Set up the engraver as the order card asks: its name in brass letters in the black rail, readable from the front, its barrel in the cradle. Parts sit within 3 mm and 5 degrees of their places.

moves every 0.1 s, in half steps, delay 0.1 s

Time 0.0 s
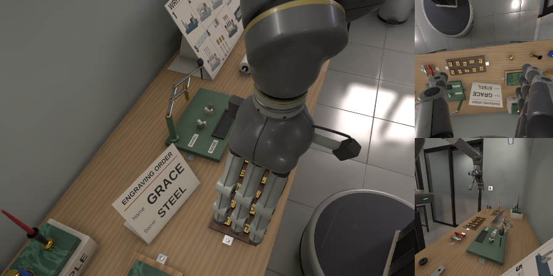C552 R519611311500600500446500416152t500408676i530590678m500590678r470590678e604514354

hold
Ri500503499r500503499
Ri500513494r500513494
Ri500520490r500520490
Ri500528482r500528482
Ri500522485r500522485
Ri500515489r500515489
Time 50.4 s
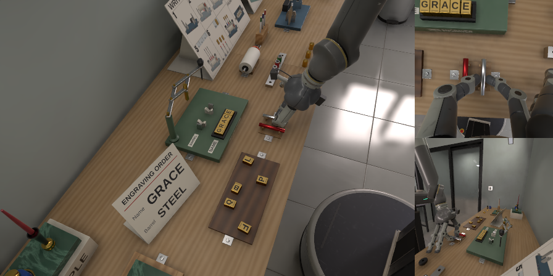C552 R546682408465593514540502592008t500482676i530621660m500513678r470622660e603523398

R497466500500506500500t500506498i500492506m500493497r500492506
R490472500500514500500t500505498i500492506m500492497r500492506
R486478499500518500500i500492505r500492505
R487476497500518500500i500492505r500492505
R490476497501516498500i500492505
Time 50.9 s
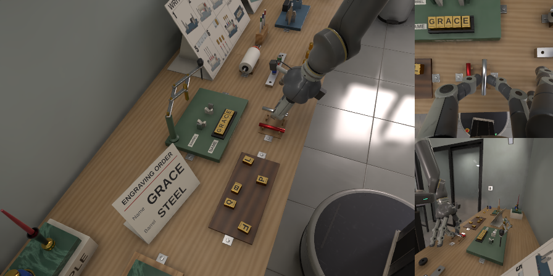C552 R545674408467593517550502587007t500484676i530609669m500514678r470609669e604518385

R488476498501516498500i500492504r500494503
R484484497500518500500
R483494499500518500500r500495503
R486500499500518500500
R484500497500518500500
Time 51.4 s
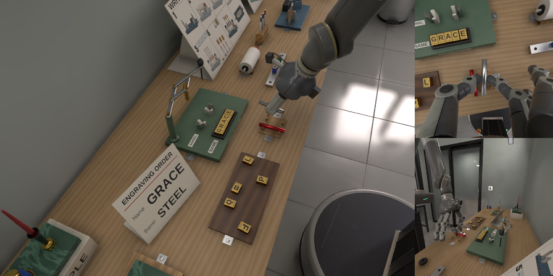C552 R541669408470593522563502577007t500484676i530600673m500514678r470602673e599517368

R484500497501518498500
R483500496503518500500
R483498496502518501500
R486498499500518500500
R483498499501518498500e478526438
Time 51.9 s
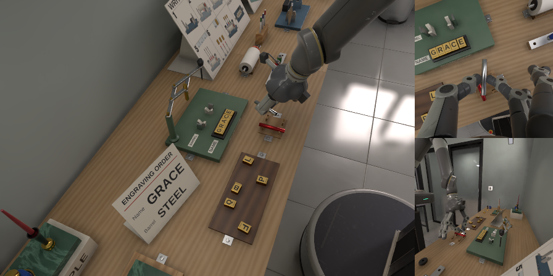C552 R536669407474593526576503565007t500484676i530600673m500514678r470601674e592523348

R481500498503518500500e481528445
R474500497502528501500e473546423
R464500496500542500500e463574391
R454500493500548500500e459596386
R450500492502550501500e462606399
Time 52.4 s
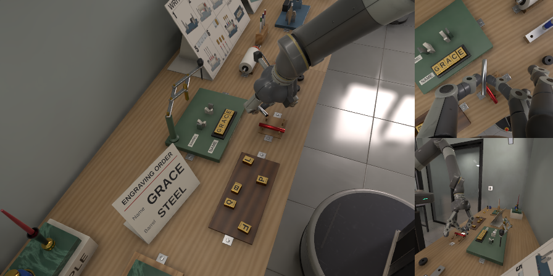C552 R529669406483593533592503540007t500484676i530600673m500514678r470600674e584539325

R447500495502556501500e462612420
R444500495500560500500
R440502494500560500500
R430504497502562501500
R420504499500564500500
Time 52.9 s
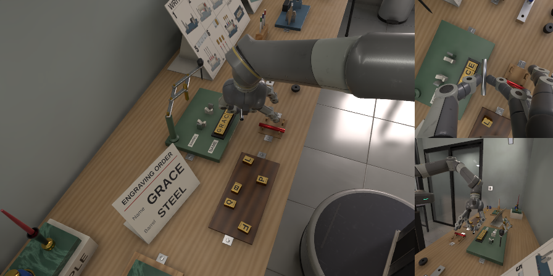C552 R513668404503593537599503485007t500484676i530600673m500514678r470600674e572569312

R418512505500544500500
R422520516499518502500
R439520517
R459516515499498502500
R478510511
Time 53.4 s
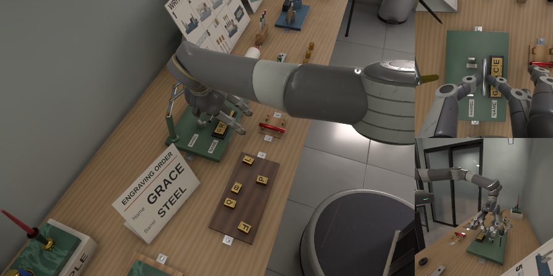C552 R494672407513592536591503459007t500484676i530600673m500514678r470600674e561584326

hold
hold
hold
R490502502
R483506504
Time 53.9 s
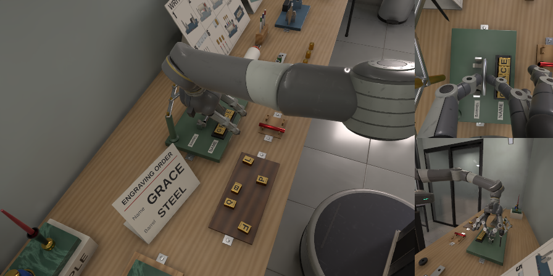C552 R492673408512593536592503460007t500484676i530600673m500514678r470600674e560584327

R485512506
R489514504
R496512502
R498510499
R500506500
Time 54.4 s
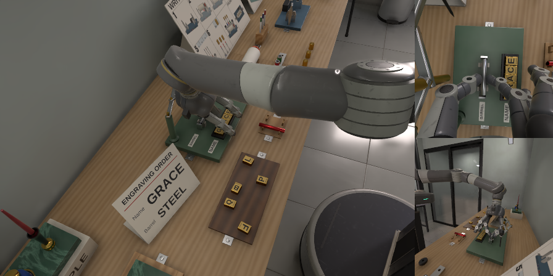C552 R489676409512593536592503460007t500484676i530600673m500514678r470600674e559587330

Rt500504498m500491496
hold
hold
Rt500504499m500494498
Rt500502500m500498500
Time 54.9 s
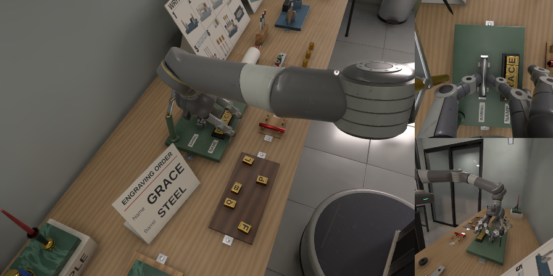C552 R489677409512593535592503460008t500483676i530600673m500514678r470601674e559587330

Rt500499500m500501500
Rt500498500m500502500
Rt500497500m500504500
Rt500496500m500504500
hold
hold
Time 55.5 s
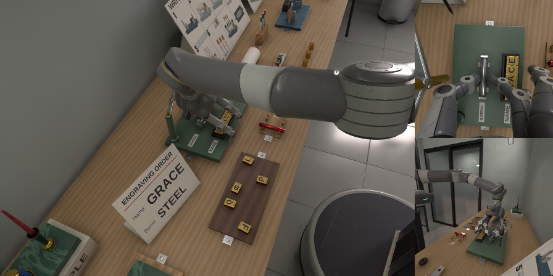C552 R489677409512593535592503460017t500478677i530600673m500519678r470601674e559587330

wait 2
R500498500
R500486500
R504472498
R523464491i500510494m500501500r500510494
R545462480499500502500t500500499i500517490r500516490
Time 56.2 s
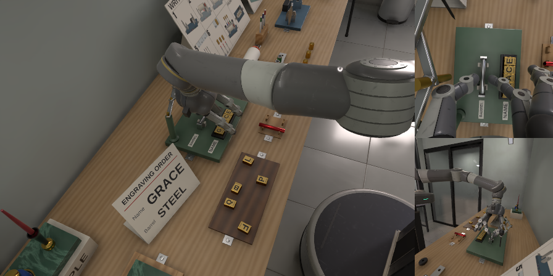C552 R491672408512593535592503460018t500478677i530601672m500519678r470602673e561583327

R564462467492500504500i500518489r500516489
R573464459485500509500i500514490r500514489
R575464453480500509500i500509493r500510492
R573462449477500509500i500506495
R566466451477500509500r500504497
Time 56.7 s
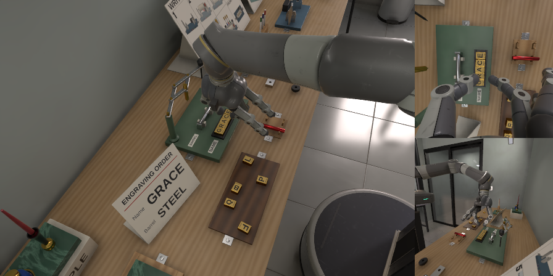C552 R510662396504598522592505460019t500478676i530623658m500520678r470623658e574561316

R561470457481500508500
R544478469486500504500i500501499
R526486478
R512494489
hold
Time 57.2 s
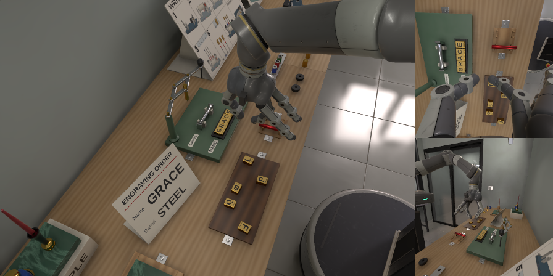C552 R520657387499599512591506460019t500478676i530624657m500520678r470625657e583549314

hold
hold
hold
hold
hold
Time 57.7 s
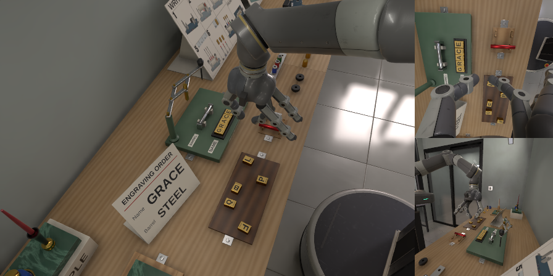C552 R520657388500599512591505460019t500478676i530624657m500520678r470625657e583549314

hold
hold
hold
hold
hold
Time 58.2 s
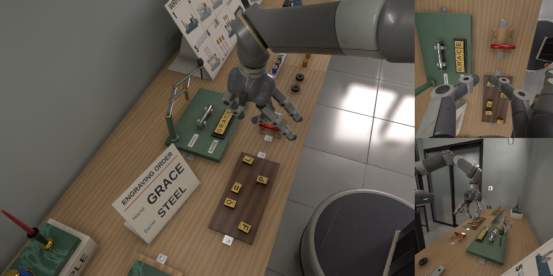C552 R520657388500599511591505460019t500478676i530624657m500520678r470625657e583549314

done
